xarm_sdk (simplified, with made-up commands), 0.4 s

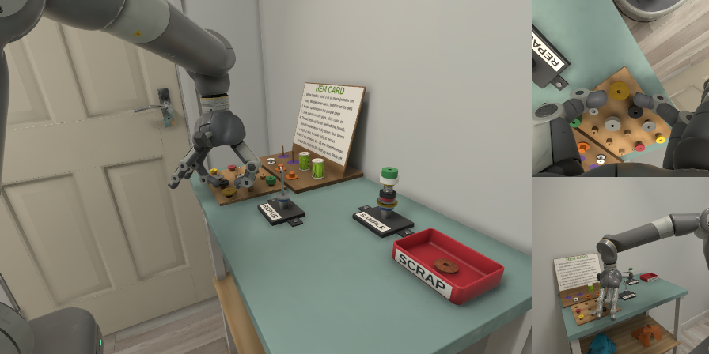R 471 250 35, 0 -1 -100, -72 69 -1, 38, tips 0 -32 158, 30 124 157, 0 30 160, -30 124 157. Base. Camera 293 -341 300, 40 84 -38, 89 -46 -8
arm.set_servo_cartesian([471.5, 249.7, 35.0, -179.7, -0.4, -133.8])
arm.set_gripper_position(214)
arm.move_thumb(0.0, -31.8, 157.8)
arm.move_index(30.3, 124.4, 156.9)
arm.move_middle(0.0, 29.9, 160.5)
arm.move_ring(-30.3, 124.4, 156.7)
base.move(0.0, 0.0, 0.0)

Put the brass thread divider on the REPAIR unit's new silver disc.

arm.set_servo_cartesian([471.8, 248.9, 21.5, -179.8, 0.0, -134.0])
arm.move_thumb(0.0, -31.6, 157.9)
arm.move_middle(0.0, 30.1, 160.4)
